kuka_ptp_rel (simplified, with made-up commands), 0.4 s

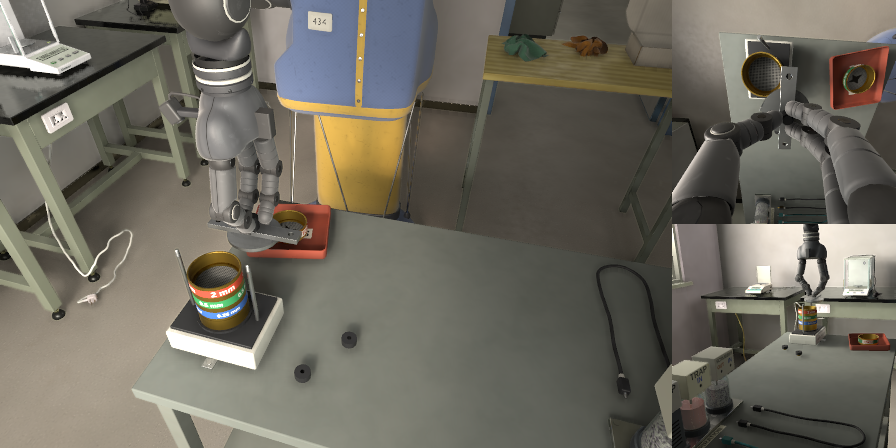R joints 126 6 -125 80 -66 41 -16, 858 41 211, -1 1 -100, -100 6 1, 2, tips 0 -13 176, 15 11 178, -15 13 178. Torso joints 458. Base. Camera 1289 267 580, -75 -19 -63, -24 97 -1

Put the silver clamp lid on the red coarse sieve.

PTP_REL {A1 -0.81, A2 0.81, A3 -3.32, A4 -3.84, A5 -0.04, A6 1.17, A7 -6.07}
GRIP(0.0)
